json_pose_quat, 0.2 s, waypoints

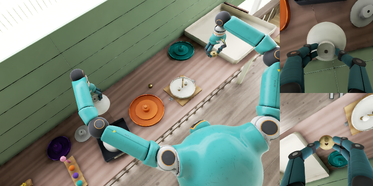R 537 -241 1188, 1 0 -100, 0 100 0, 33, tips 0 -25 145, 12 25 147, -12 24 146. L 508 531 1132, 0 0 -100, -8 100 0, 39, tips 0 28 145, 12 -28 146, -12 -28 146. Base. Camera -166 259 2051, 56 0 -83, -24 -96 -16
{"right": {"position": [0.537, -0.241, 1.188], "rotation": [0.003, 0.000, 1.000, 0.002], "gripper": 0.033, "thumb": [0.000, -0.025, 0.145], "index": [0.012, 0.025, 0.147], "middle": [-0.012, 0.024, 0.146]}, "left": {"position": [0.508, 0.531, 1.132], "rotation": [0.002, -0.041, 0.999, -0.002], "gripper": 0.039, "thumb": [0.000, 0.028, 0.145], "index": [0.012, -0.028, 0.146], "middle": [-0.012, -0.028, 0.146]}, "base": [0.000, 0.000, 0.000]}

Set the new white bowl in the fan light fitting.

{"right": {"gripper": 0.018, "thumb": [0.000, -0.015, 0.143], "index": [0.012, 0.015, 0.144], "middle": [-0.012, 0.016, 0.145]}, "left": {"position": [0.505, 0.494, 1.163], "rotation": [0.001, -0.040, 0.999, -0.001], "gripper": 0.024, "thumb": [0.000, 0.012, 0.140], "index": [0.012, -0.015, 0.143], "middle": [-0.012, -0.015, 0.143]}}
